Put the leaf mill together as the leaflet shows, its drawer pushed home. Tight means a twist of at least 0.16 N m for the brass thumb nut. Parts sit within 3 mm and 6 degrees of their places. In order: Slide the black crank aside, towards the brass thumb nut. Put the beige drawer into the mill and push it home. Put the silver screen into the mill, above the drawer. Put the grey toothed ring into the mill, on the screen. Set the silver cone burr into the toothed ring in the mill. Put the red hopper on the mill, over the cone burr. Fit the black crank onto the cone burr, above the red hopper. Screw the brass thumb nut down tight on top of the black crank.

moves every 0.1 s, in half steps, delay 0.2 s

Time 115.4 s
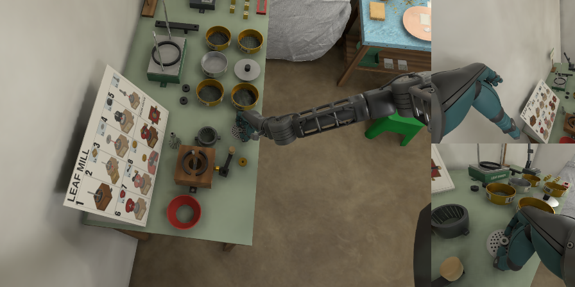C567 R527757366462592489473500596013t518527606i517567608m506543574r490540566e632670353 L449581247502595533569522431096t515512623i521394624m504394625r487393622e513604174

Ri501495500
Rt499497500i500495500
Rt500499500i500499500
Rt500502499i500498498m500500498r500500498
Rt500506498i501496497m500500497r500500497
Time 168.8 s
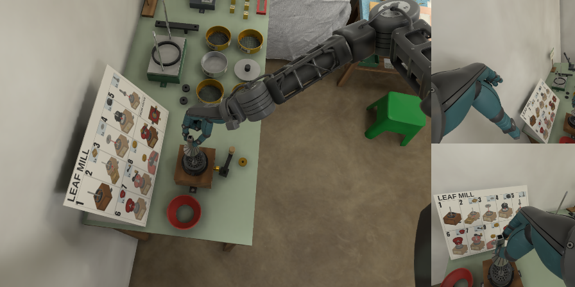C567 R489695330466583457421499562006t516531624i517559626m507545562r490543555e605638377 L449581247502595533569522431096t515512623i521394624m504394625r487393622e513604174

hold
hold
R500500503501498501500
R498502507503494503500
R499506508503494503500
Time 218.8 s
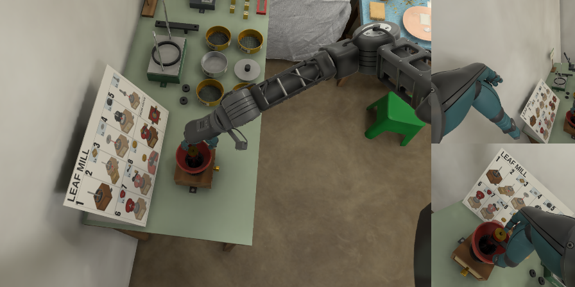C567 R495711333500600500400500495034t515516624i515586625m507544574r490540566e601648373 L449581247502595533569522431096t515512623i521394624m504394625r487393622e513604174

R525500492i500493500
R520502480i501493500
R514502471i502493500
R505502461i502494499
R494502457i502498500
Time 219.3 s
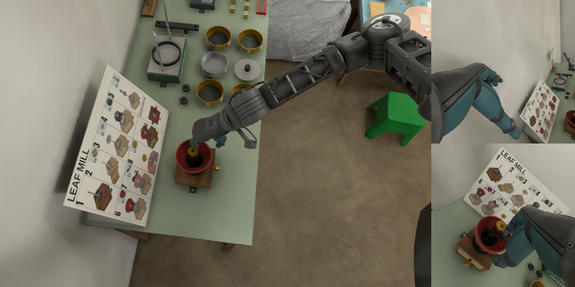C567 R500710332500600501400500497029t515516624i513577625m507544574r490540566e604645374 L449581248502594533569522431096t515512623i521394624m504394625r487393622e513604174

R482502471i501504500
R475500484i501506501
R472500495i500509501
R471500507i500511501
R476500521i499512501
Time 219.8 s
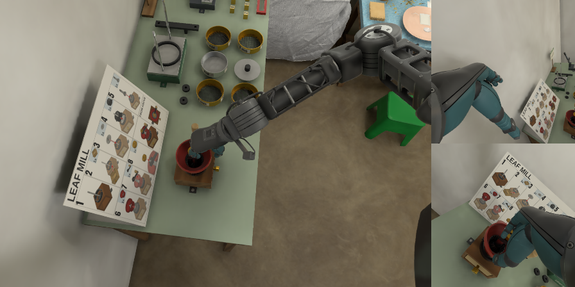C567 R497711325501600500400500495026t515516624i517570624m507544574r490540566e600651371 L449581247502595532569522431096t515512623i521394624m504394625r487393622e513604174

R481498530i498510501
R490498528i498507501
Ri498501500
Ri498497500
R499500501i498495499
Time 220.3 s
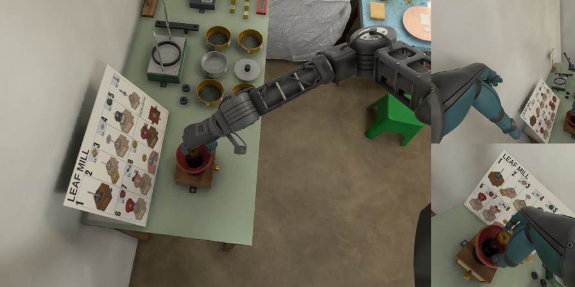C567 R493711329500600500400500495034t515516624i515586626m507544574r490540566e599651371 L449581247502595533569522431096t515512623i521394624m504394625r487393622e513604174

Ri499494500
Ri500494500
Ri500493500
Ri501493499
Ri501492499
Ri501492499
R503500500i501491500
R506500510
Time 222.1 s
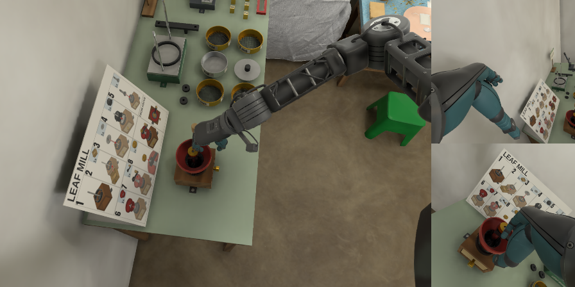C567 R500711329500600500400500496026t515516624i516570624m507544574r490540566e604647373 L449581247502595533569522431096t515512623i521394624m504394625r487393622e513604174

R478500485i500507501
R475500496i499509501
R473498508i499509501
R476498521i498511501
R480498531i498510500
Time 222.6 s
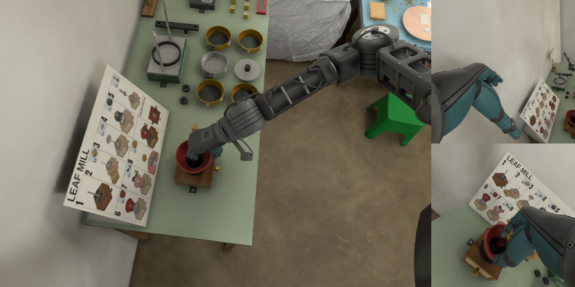C567 R495711325501600500400501495027t515516624i517573625m507544574r490540566e599651371 L449581247502595532569522431096t515512623i521394624m504394625r487393622e513604174

R474500528i497508500
R469504517501498501500
R477506499500472500500i499497500e480490502
R492502499500442500500i500494499e484470512
R497496505501428501500
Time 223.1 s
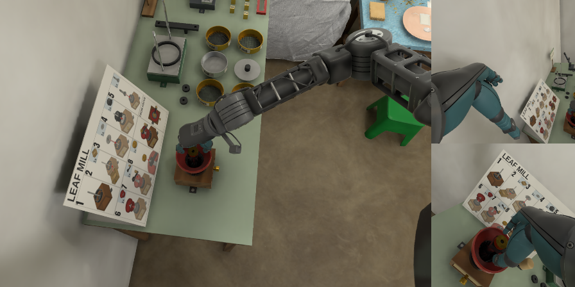C567 R489712329501600500401501487032t515516624i514583626m507544574r490540566e595651370 L449581247502595532569522431096t515512623i521394624m504394625r487393622e513604174

R500498503501426501500i501497500
R499500499500426500500
R499498499499434501500
R499498499499462501500
hold
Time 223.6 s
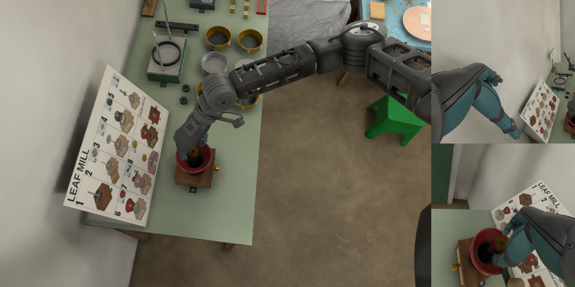C567 R489711329500600500430500429030t515516624i515578625m507544574r490540566e589647370 L449581247502595533569522431096t515512623i521394624m504394625r487393622e513604174

R503500500500498500500
hold
R500500500
Rt500504500i500495500
R500502500
R501502501t500504500i500495500
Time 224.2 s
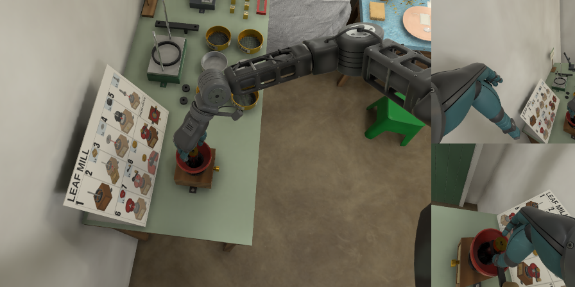C567 R489711329500600500434500425030t515516624i515577625m507544574r490540566e588648370 L449581247502595533569522431096t515512623i521394624m504394625r487393622e513604174

Rt500504500i500495500
R501500501i500495500
Rt500504500i500495500
Rt500504500i500495500
Rt500504500i500499500
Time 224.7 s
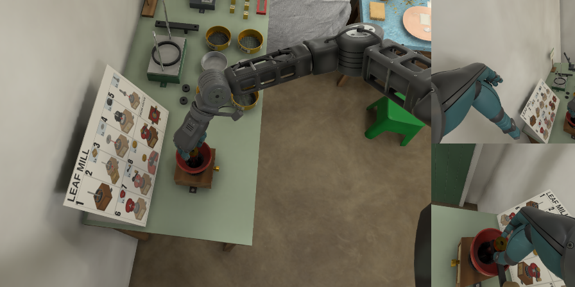C567 R489711330500600500434500425019t515522624i515569626m507544574r490540566e589648370 L449581247502595533569522431096t515512623i521394624m504394625r487393622e513604174

Rt500504500
Rt500504500
Rt500504500
Rt500504500
Rt500509498i501488497r500500499
Rt502522492i504475491m500500497r500500497
Rt504534485i506464484
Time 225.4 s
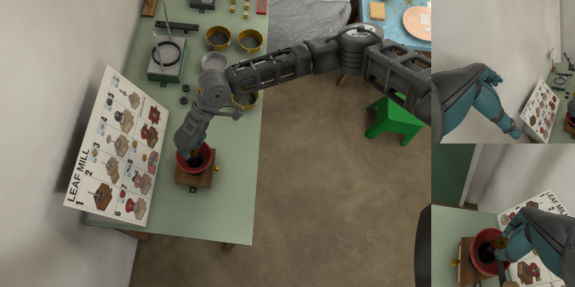C567 R489711330500600500434500425012t515529624i515568626m507544574r490540566e589648370 L449581247502595533569522431096t515512623i521394624m504394625r487393622e513604174

Rt504534484i506464483m500500497r500500497
Rt504534484i506464483m500500497r500500497
R501500499500504500500m500500497
R501500499500520500500m500500497r500500497
R500500500500532500500m500500497
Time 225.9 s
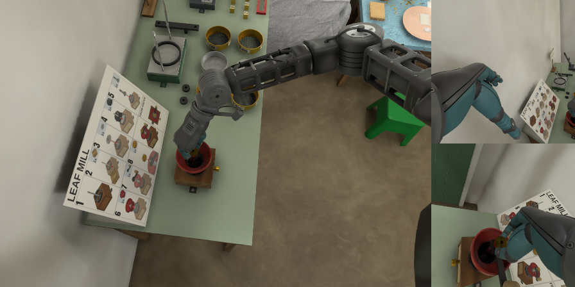C567 R489711329500600500433500426010t515530624i515566625m507544569r490541561e589648370 L449581247502595533569522431096t515512623i521394624m504394625r487393622e513604174

R500500500500538500500m500500497r500501497
R500500500500540500500
R500500500500540500500m500500497r500501498
R500500500499538499500
R500500500499538499500m500501498r500501499
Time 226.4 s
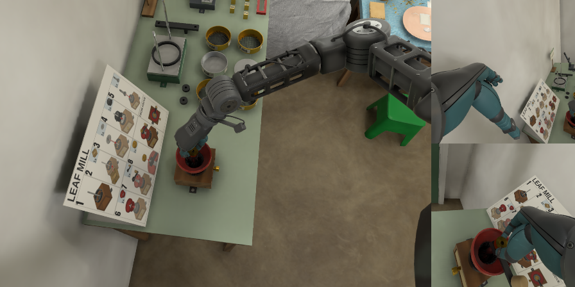C567 R489711329500600500412500453010t514530624i515566625m507544565r490542557e593646372 L449581247502595533569522431096t515512623i521394624m504394625r487393622e513604174

R500500500500540500500
R500500500500540500500
R500500503500538500500
R501502501500538500500
R501502501501540499500
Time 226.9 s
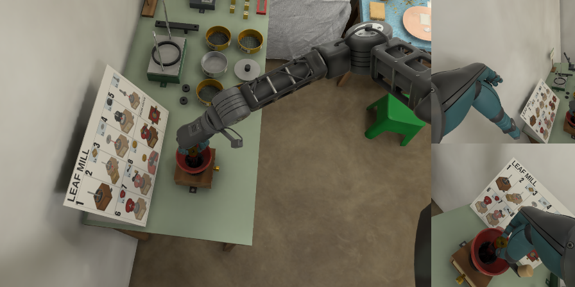C567 R489711329500600500401500490010t514530624i515566625m507545563r490543556e595649371 L449581247502595533569522431096t515512623i521394624m504394625r487393622e513604174

R500502500501540499500
R500502500499538499500
R501502501499538499500
R501502501501540499500
R501502501501540499500
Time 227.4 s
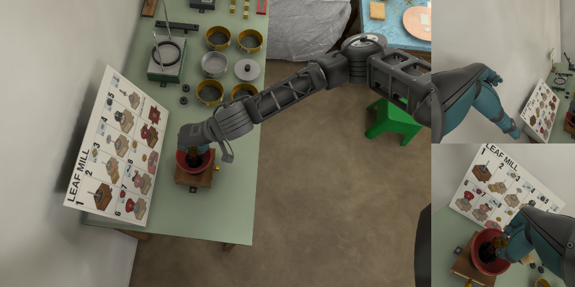C567 R489711329500600500403500526010t514530624i515566625m507545563r490543556e594655367 L449581247502595533569522431096t515512623i521394624m504394625r487393622e513604174

R501502501500538500500
R501502501500538500500
R501502501501538499500
R501502501501538499500e477520477
R501504501500538500500t506535484i507465484r499501499
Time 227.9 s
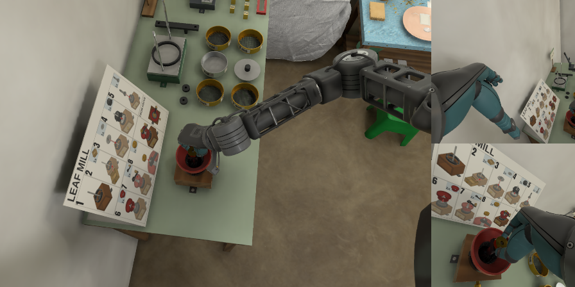C567 R489711329500600500419500559010t514530624i515566625m507545563r490543556e590662361 L449581247502595533569522431096t515512623i521394624m504394625r487393622e513604174

R501504501499538499500
R501504501500540497500
R501504501501540499500
R501504501501538499500
R503504503499538499500
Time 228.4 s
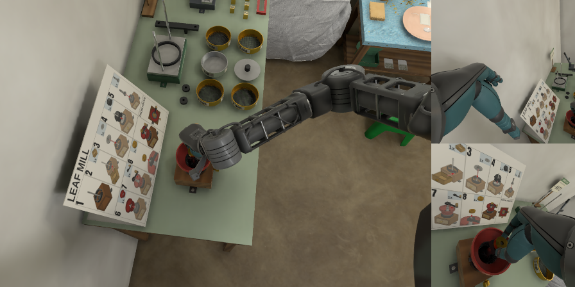C567 R489711329500600500442500582010t513530624i515565625m507545563r489543556e584668353 L449581247502595533569522431096t515512623i521394624m504394625r487393622e513604174

R503504503499536499500
R504504502501528499500
R504504502501518499500t511536484i506467485
R505504503500514497500
R505504503500514497500t513536484
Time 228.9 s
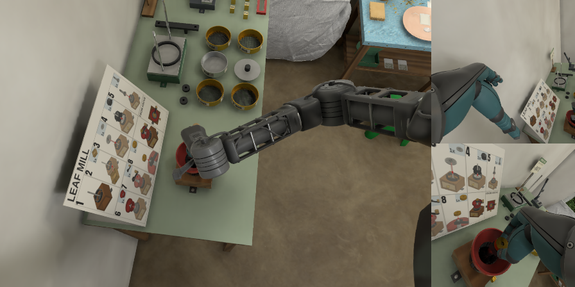C567 R488711329499600500467500594010t510530623i516565625m507545563r489543555e579671347 L449581247502595533569522431096t515512623i521394624m504394625r487393622e513604174

R504504502499512499500
R504504502499512499500
R504504502499514499500t514536484
R504504502500514497500e489498494
R504504502501514499500
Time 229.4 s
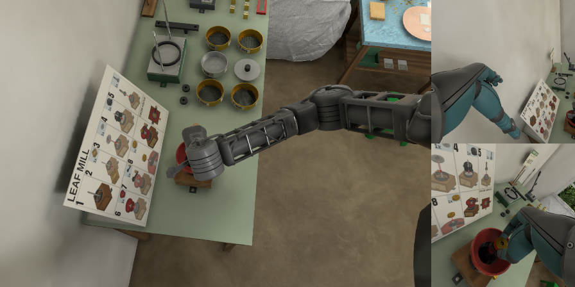C567 R488711329500600500479500598010t510530623i517565625m507545563r489543555e577672344 L449581247502595533569522431096t515512623i521394624m504394625r487393622e513604174

R501500501500498500500t515536484
hold
hold
hold
Rt515537483i505468485
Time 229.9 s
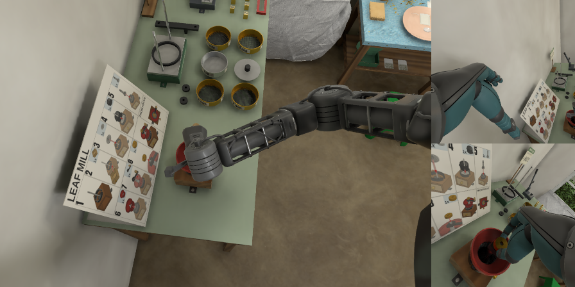C567 R489711329500600500479500598010t511529624i517564625m507545563r489543555e576672344 L449581247502595533569522431096t515512623i521394624m504394625r487393622e513604174

Rt513530488i503474489
Rt505512497i501489497
Rt500499500i501501500
Rt500497500i500503500
Rt501496500i500505500
Rt502484500i499516500m500499505r500498504
Rt503475500i499525500m500499506r500499505
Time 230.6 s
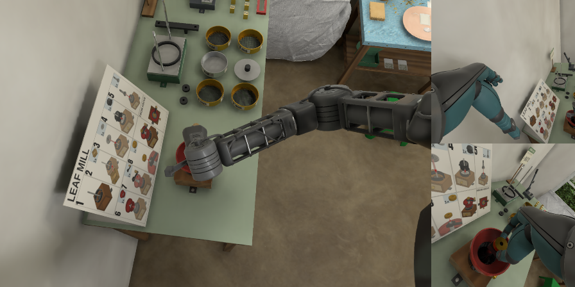C567 R489711330500600500479500598016t511525624i517568625m507545563r489543555e576671344 L449581247502595533569522431096t515512623i521394624m504394625r487393622e513604174

Rt503480500i499519500m499500507r501499505
Rt502490500i499509500m499500506r501499505
Rt501498500m500500505r500499505
Rr500499504
Rm500500502
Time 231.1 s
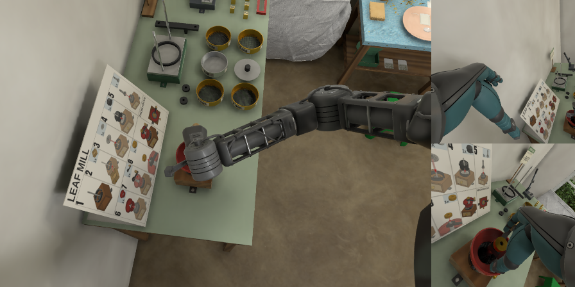C567 R489711329500600500480500598050t515502624i515591625m506544572r490541563e576671344 L449581247502595533569522431096t515512623i521394624m504394625r487393622e513604174

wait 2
R500498500
R500484497
R500468497
R509458498498496504500
R519456497497492511500
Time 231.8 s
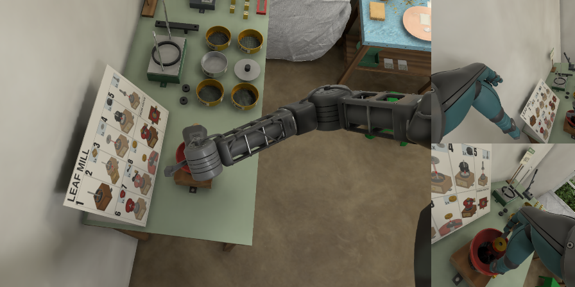C567 R489706329499600500479500598050t515502624i515591626m506544574r490541565e576671344 L449581247502595533569522431096t515512623i521394624m504394625r487393622e513604174

R533466495493488517500
R540474494490484522500
R544478493490482525500
R544478493490482525500
R543478491490482525500
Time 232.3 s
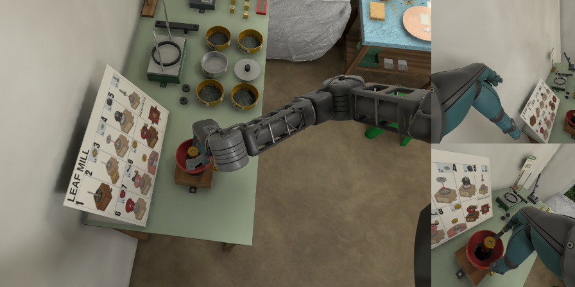C567 R497698327484598492468502595050t515502624i515591626m506544574r490541565e590670353 L449581247502595533569522431096t515512623i521394624m504394625r487393622e513604174

R544478493490482525500
R544480493490482522500
R542480493490482522500
R533484495492484521500e564448536
R524488494495488515500e545456530
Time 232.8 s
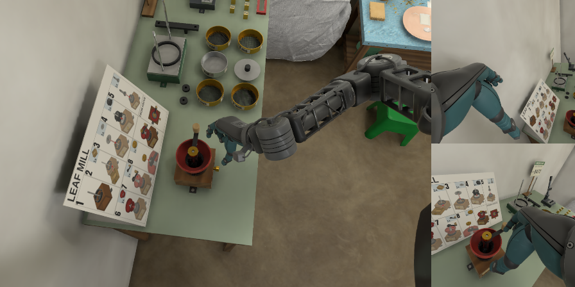C567 R508692325463590478450501587050t515502624i515591626m506544574r490541565e612662364 L449581247502595533569522431096t515512623i521394624m504394625r487393622e513604174

R513492497497494508500e522476513
Re508492503
hold
hold
R485508516503500495500t500505500i500496500
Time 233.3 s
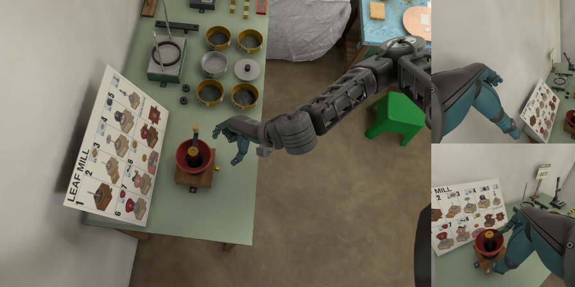C567 R511690324459588474447500585050t515502624i515591626m506544574r490541565e618656368 L449581247502595533569522431096t515512623i521394624m504394625r487393622e513604174

R471516534505500490500t500513500i500489500
R459522550508500488500i500489500
R453524558511500485500t500503500i500497500
R451522559509500484500t501515498i501486498m500500498r500500499
R456520555508500485500t500502500i500496500m500499500r500500501
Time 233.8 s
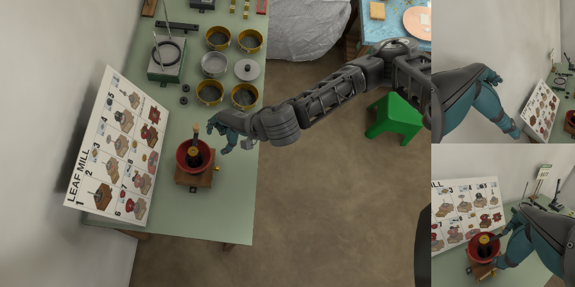C567 R503695334468592479447500585033t515514624i515581626m506544574r490541565e612657368 L449581247502595533569522431096t515512623i521394624m504394625r487393622e513604174

R468518542508502491500t501516498i501482497m500500498r500500499
R477516528504502496500t500495501i500505501m500500501r500500501
R479524527501500499500
R475532533
R478540530e492504497
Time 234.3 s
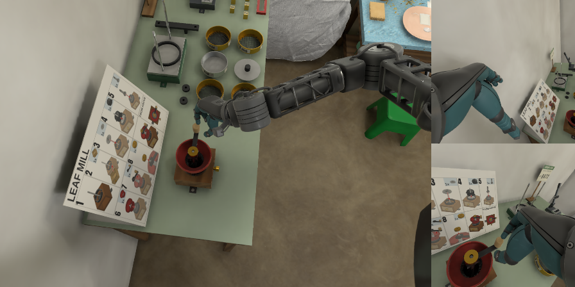C567 R494701345475596484447501585025t515519624i516575626m506543574r490541566e605659366 L449581247502595533569522431096t515512623i521394624m504394625r487393622e513604174

R485544519t500499500
R492540509
R497532503
R500518503
hold
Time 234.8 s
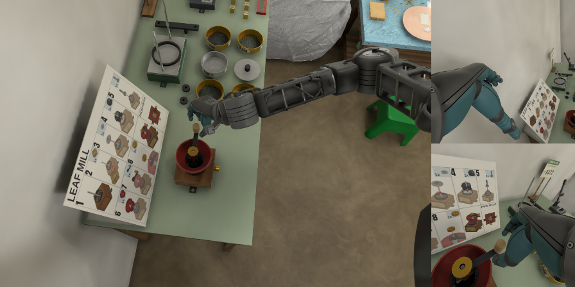C567 R491711349475596484447500585030t515516625i515578626m506543574r490541566e603661364 L449581247502595533569522431096t515512623i521394624m504394625r487393622e513604174

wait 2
Rt500506500i499494500
hold
Ri500494500
Rt500505500i500493500
Rt500504500i500493500
